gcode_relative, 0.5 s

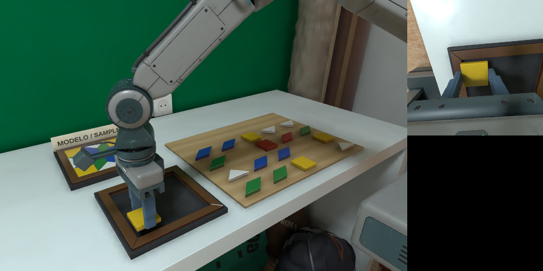R 444 461 48, 0 0 -100, 100 0 0, 49. Base. Camera 14 617 418, 75 -52 -42, -57 -82 0

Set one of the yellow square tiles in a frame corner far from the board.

G91 G1 X0.3 Y0.8 Z-8.1 A0.0 B0.0 C0.0 S46.1
